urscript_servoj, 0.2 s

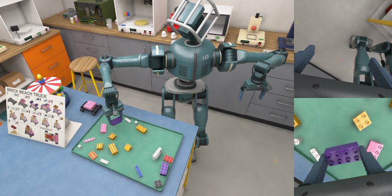R joints 105 96 -107 112 -92 87 -18, 335 -476 83, 1 0 -100, 55 -84 1, 62. L joints 134 96 -120 144 -81 102 -130, 249 328 148, 0 1 -100, 0 -100 -1, 110. Torso joints 385. Base. Camera 1091 -248 906, -75 -3 -66, 0 100 -5
servoj([1.8285, 1.6746, -1.8707, 1.9461, -1.6128, 1.5268, -0.3062]) # right
rq_move(110) # right
servoj([2.3416, 1.6800, -2.0924, 2.5161, -1.4213, 1.7781, -2.2697]) # left
rq_move(0) # left
set_torso([0.385])
set_base([0.000, 0.000, 0.0000])

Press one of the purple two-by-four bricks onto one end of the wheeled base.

servoj([1.9201, 1.8320, -1.8993, 1.9429, -1.6519, 1.6058, -0.6155]) # right
rq_move(136) # right
servoj([2.3390, 1.6813, -2.0952, 2.5179, -1.4267, 1.7754, -2.2698]) # left
set_torso([0.386])
